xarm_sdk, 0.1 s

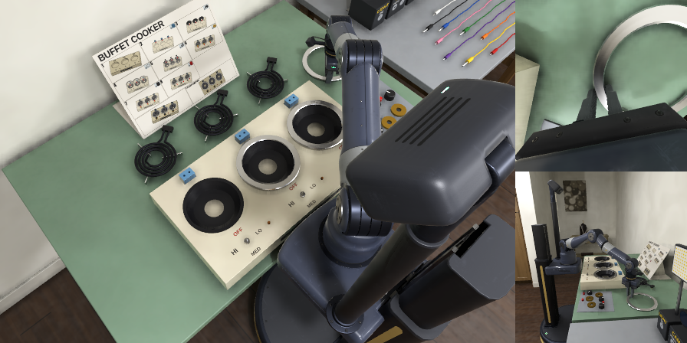R 535 -442 15, 0 0 -100, 69 -72 0, 20. Base. Camera -62 429 1118, 37 -33 -87, -66 -75 0
arm.set_servo_cartesian([534.7, -441.8, 15.2, -179.8, 0.0, 43.6])
arm.set_gripper_position(156)
base.move(0.0, 0.0, 0.0)

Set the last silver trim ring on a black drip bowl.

arm.set_servo_cartesian([534.8, -441.9, 26.5, -179.9, 0.0, 43.7])
arm.set_gripper_position(77)
base.move(0.1, 0.1, 0.0)
